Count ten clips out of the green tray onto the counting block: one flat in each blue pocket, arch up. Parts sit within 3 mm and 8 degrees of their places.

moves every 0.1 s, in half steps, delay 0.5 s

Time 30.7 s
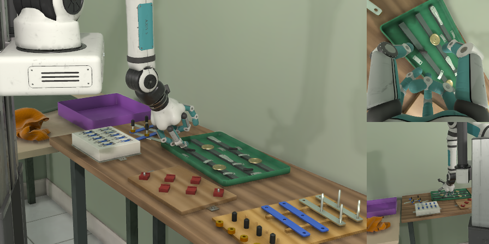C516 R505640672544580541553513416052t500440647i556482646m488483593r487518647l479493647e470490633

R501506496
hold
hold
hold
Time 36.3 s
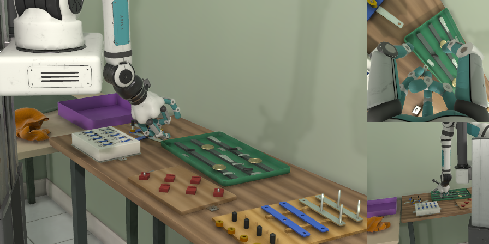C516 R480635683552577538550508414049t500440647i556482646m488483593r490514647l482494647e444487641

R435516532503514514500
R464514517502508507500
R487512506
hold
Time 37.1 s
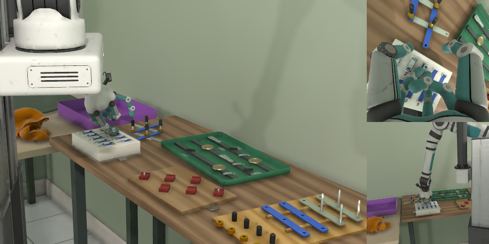C516 R446638700545585529530516406049t500440647i556482646m488483593r490514647l482494647e422490644

hold
hold
R503502497
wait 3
R501504498
R501508496500496500500
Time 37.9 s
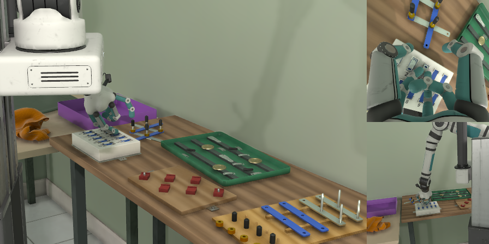C516 R446638700545585529530516406049t500440647i556482646m488483593r490514647l483494647e422491644

R501508496
R501506496
R501504498
hold
hold
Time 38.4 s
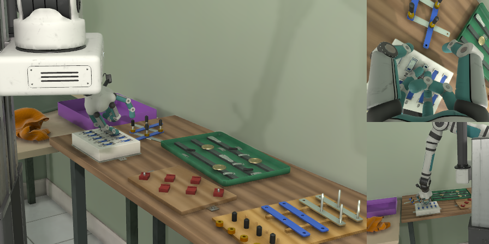C516 R447639700545585529531516406049t500440647i556482646m488483593r490514647l483494647e422492645

Rr499501500l499500500
hold
hold
Rr499501500l499499500
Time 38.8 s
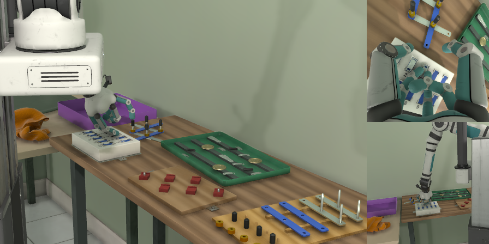C516 R447640700544585529531516406049t500440647i556482646m488483593r490514647l483494647e422492645

Rr499501500l499500500
Rr499501500l499500500
Rr499501500l498500500
Rr499501500
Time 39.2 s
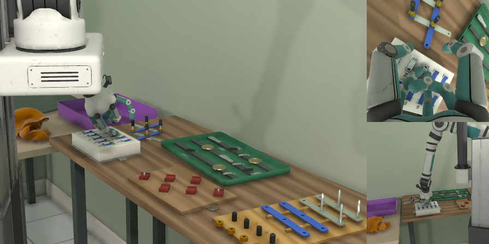C516 R447640700544585529531516406050t500440647i556482646m488483593r489515647l482494647e422492645

Rr499501500
Rr499501500
Rr499501500l499499500
Rr499501500
Rl498499500
R501496498
R505488498l499500500
R526484493499504502500r500501500
R554484486499508502500
R584490480498512499500
R605496475496516499500
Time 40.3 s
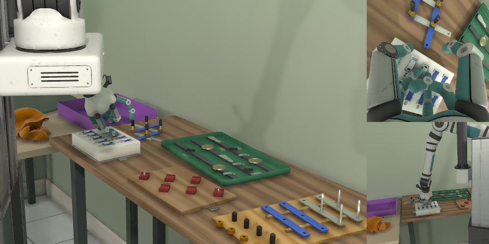C516 R447640700544585529531516406051t500440647i556482646m488483593r487517647l480493647e422492645

R615500472496518500500
R617502473497516501500
R615506472497516501500
R613508471498518499500
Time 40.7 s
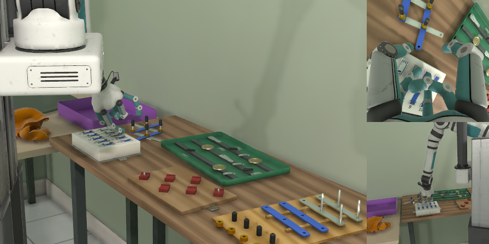C516 R457636698545585526526515405052t500440647i556482646m488483593r487518647l479493647e429489644

R613508471500518500500
R613508471500516500500
R613510471500516500500
R613510471503516499500
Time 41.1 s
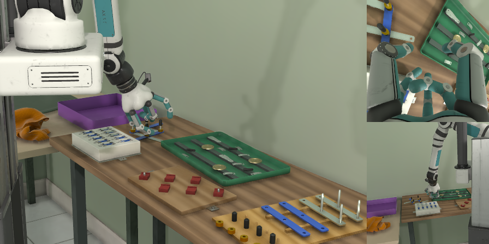C516 R479636693547586519516513402052t500440647i556482646m488483593r487518647l479493647e441489643

R613512471503514499500
R611514471503512497500
R611514471503512497500
R607516471503512497500
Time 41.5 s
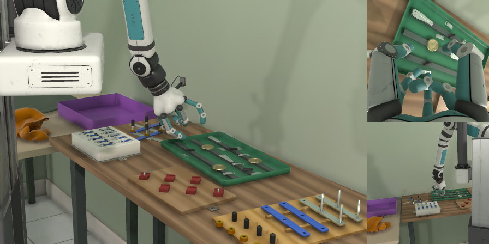C516 R503638687549587512503512401052t500440647i556482646m488483593r487518647l479493647e456491640

R588518475503510497500
R565518481503508497500
R536516490
R512510496
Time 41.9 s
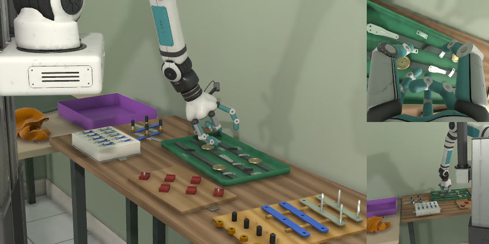C516 R531641680550586508492514401052t500440647i556482646m488483593r487518647l479493647e474498634

R501504496
R499502497
hold
hold
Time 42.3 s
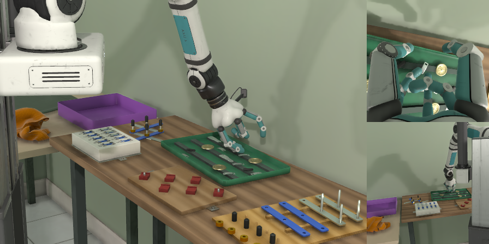C516 R546645677552585507486516402052t500440647i556482646m488483593r487518647l479493647e481504631

hold
hold
hold
R497498497
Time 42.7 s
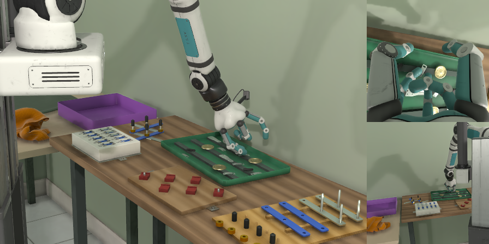C516 R546646677552585507487516402052t500440647i556482646m488483593r487518647l479493647e482505631

hold
R497498497
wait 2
R498506499
R498510499
R499512497
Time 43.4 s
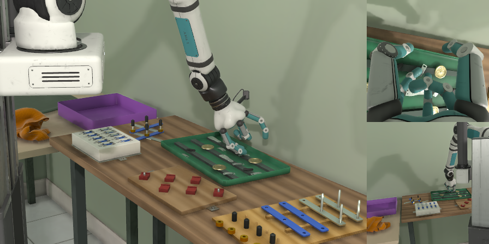C516 R546645676552585507487516402052t500440647i556482646m488483593r487518647l479493647e482504631

R499510497
hold
R498504499
hold
R499502497r499500500l499500500
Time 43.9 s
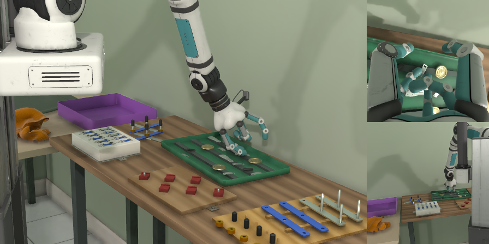C516 R546646677552585507487516402052t500440647i556482646m488483593r487518647l479493647e482505631

Rr498500500l498500500
Rr497501500
Rr500498500l501501500
Rr500498500
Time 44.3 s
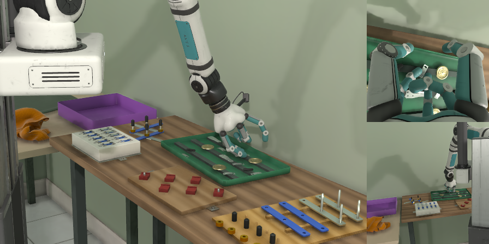C516 R546648677552585507487516402052t500440647i556482646m488483593r488518646l480493646e482507632

Rl501502500
Rr501499500l501501500
Rl501501500
Rr501499500l502500500
Rr501499500
Rr501499500
Rr501499500l501500500
Rr501499500l501500500
Rr501499500
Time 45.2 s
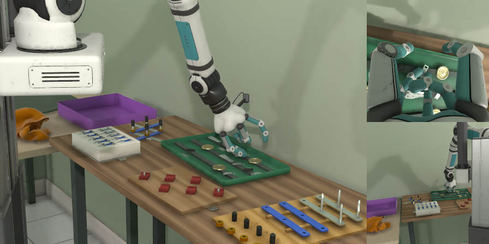C516 R546648677552585507487516402050t500440647i556482646m488483593r488516646l481495646e482507632

Rr501499500l501501500
Rl501501500
Rr501499500
Rr500498500l501501500
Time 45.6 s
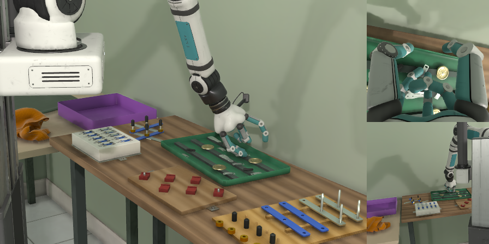C516 R546648677552585507487516402050t500440647i556482646m488483593r489515646l482494646e482507632

hold
Rl501502500
Rr499498500
hold
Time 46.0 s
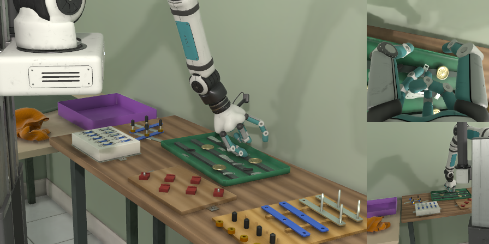C516 R546648677552585507487516402049t500440647i556482646m488483593r490515646l483494646e482507632

Rl501502500
hold
R499494497
R496486499
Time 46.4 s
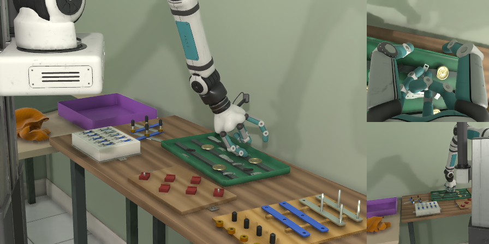C516 R546648677552585507487516402049t500440647i556482646m488483593r490514647l483494647e482507632

R477476500500498500500
R449472505499494502500
R417470512499492504500
R389476517497490503500
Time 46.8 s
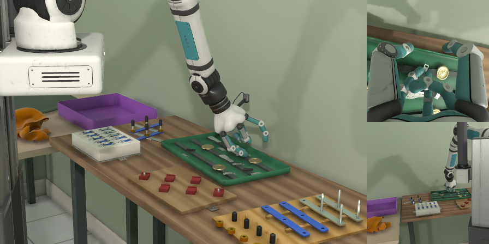C516 R546648677552585507487516402049t500440647i556482646m488483593r490514647l483494647e482507632

R376480518497488503500
R374486518497486503500
R376488518497484503500
R376490518497484503500
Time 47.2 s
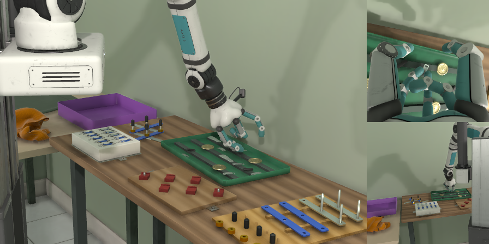C516 R539642678551585508489516402049t500440647i556482646m488483593r490514647l483494648e477499633

R376490518499484504500
R374494518499482504500
R374494518499482502500
R374496518501482503500
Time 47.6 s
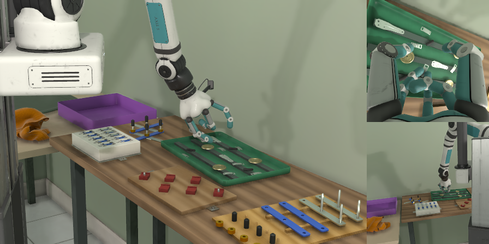C516 R513638682549587511498514401049t500440647i556482646m488483593r490514647l483494648e462491637

R374500518503482503500
R377504516503480503500
R395508514501484503500
R419510511501488503500
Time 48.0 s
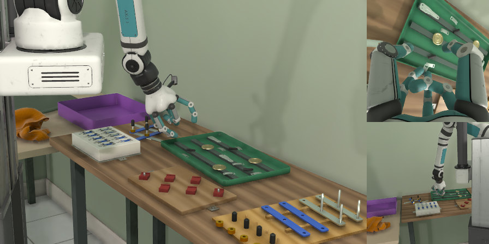C516 R487636687545588516511512401049t500440647i556482646m488483593r490514647l483494648e447487640

R453512506501492503500
R480512501
R494508498
R499504497
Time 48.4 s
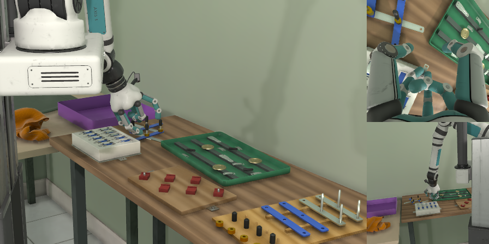C516 R463636691542588522522514403049t500440647i556482646m488483593r490514647l483494648e434486642

R501502498
hold
hold
hold
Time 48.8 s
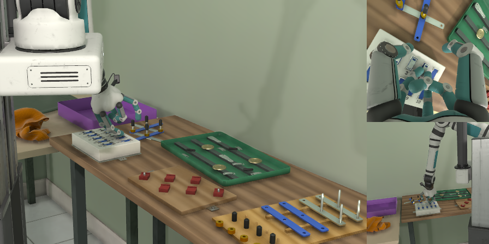C516 R451638693540588525528515405049t500440647i556482646m488483593r490514647l483494648e427487643

hold
hold
R503502497
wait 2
R501502498
hold
R501504498500498500500
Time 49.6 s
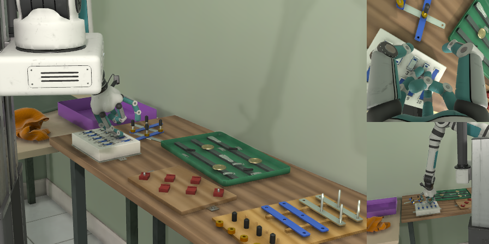C516 R451638693540588525528515405049t500440647i556482646m488483593r490514647l483494648e427487643

R501506496500496500500
R501508496500494500500
R501508496
R501508498
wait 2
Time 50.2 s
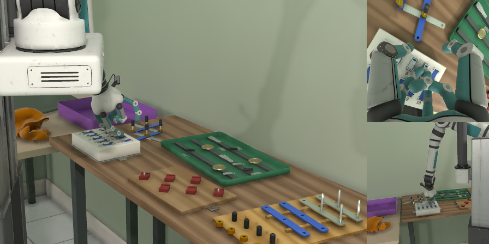C516 R452638693539588525528514405049t500440647i556482646m488483593r490514647l483494648e428488643

hold
Rr499501500l499500500
hold
hold
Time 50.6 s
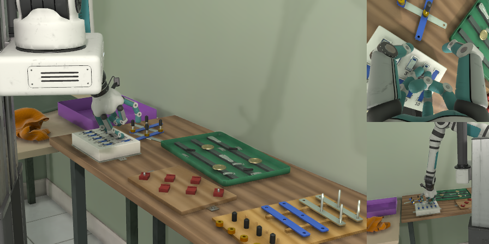C516 R452640693539588526531514406049t500440647i556482646m488483593r490514647l483494648e428489644

Rr499501500l499499500
Rr499501500
Rr499501500l499500500
Rr499501500l498500500
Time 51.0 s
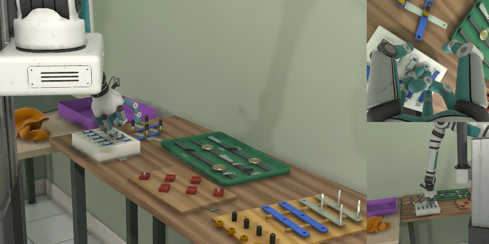C516 R452640693539588526531514406049t500440647i556482646m488483593r489515647l483494648e428489644

Rr499501500
Rr499501500
Rr499501500
Rr499501500
Rr499501500
R500500496l496499499
R500494496l494498500
R506488496l497499499
R528486487498504499500l501500500
R556486476496510500500
R587490466495514502500
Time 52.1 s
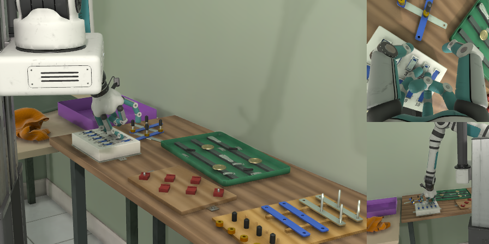C516 R452640693539588526531514406052t500440647i556482646m488483593r487517647l481494647e428489643

R609496459495518502500
R618504452494522504500
R618506452494522504500
R618506452496522505500
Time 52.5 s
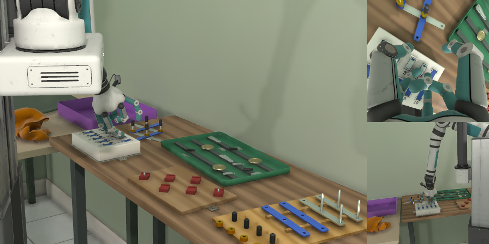C516 R454638692539588525530514406052t500440647i556482646m488483593r487518647l477493647e429487642

R616508451498522506500
R615510453500520506500
R616512451502520505500
R614514450503520503500
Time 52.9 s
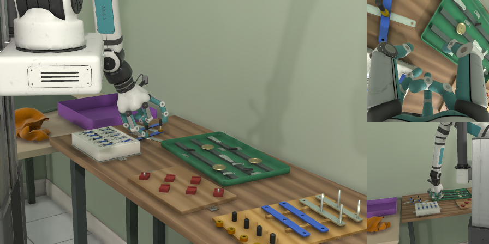C516 R478636683539591515515510402052t500440647i556482646m488483593r487518647l479493647e448485639

R614514450503518503500
R614516452502518501500
R609520453503516499500
R589520460501512496500
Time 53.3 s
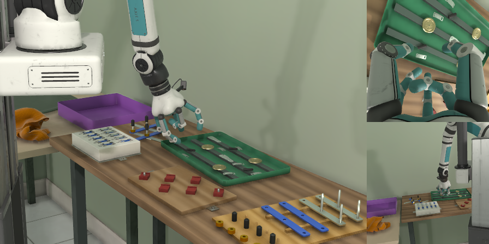C516 R503638673537593508500509400052t500440647i556482646m488483593r487518647l479493647e466486633

R566520471501508496500
R536516483501506498500
R514510492
R501506496
